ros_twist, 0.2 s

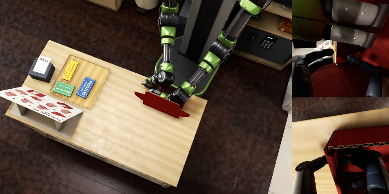R 539 -66 784, 11 -2 -99, -12 99 -3, 4, tips 0 -14 130, 12 7 126, -12 7 126. L 600 -47 842, 23 -91 -35, -2 36 -93, 29, tips 0 24 129, 12 -23 130, -12 -23 131. Base. Camera 1128 227 2548, -28 -16 -95, -52 85 1

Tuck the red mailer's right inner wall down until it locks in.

right_twist: {linear: {x: 0.000, y: 0.000, z: 0.000}, angular: {x: 0.00, y: 0.00, z: 0.00}}
right_gripper: {position: 0.000}
right_thumb: {thumb_x: 0.000, thumb_y: 0.000, thumb_z: 0.000}
right_index: {index_x: 0.000, index_y: 0.000, index_z: 0.000}
right_middle: {middle_x: 0.000, middle_y: 0.000, middle_z: 0.000}
left_twist: {linear: {x: 0.001, y: -0.009, z: -0.001}, angular: {x: 0.00, y: 0.00, z: 0.00}}
left_gripper: {position: 0.029}
left_thumb: {thumb_x: 0.000, thumb_y: 0.000, thumb_z: 0.000}
left_index: {index_x: 0.000, index_y: 0.000, index_z: 0.000}
left_middle: {middle_x: 0.000, middle_y: 0.000, middle_z: 0.000}
cmd_vel: {linear: {x: 0.000, y: 0.000}, angular: {z: 0.00}}
